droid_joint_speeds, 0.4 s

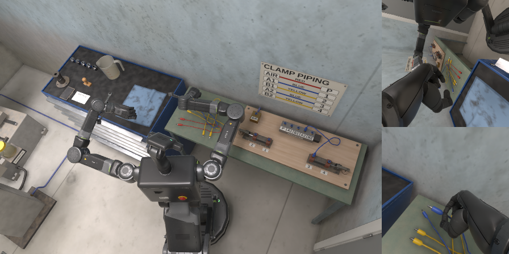R joints 105 27 -94 103 49 -91 108, 579 -89 122, 26 8 -96, 86 -48 20, 0, tips 18 38 107, 19 52 108, 7 45 63, -10 43 56, -22 42 51. L joints 101 73 -71 103 138 -81 -101, 424 258 218, 50 -35 -79, 57 82 -1, 11, tips 17 -29 106, 18 -65 107, 6 -44 74, -10 -40 66, -22 -40 59. Torso joints 234. Base. Camera -414 -349 1594, 46 16 -87, 3 -99 -16

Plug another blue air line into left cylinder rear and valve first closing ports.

[0.30, 0.12, 0.01, 0.23, 0.09, 0.06, -0.63, 1.00, 0.000, 0.000, 0.000, 0.000, 0.000, 0.000, 0.000, 0.000, 0.000, 0.000, 0.000, 0.000, 0.000, 0.000, 0.000, 0.00, 0.00, 0.00, 0.00, 0.00, 0.00, 0.00, 0.89, 0.000, 0.000, 0.000, 0.000, 0.000, 0.000, 0.000, 0.000, 0.000, 0.000, 0.000, 0.000, 0.000, 0.000, 0.000, 0.000, 0.000, 0.000, 0.000]
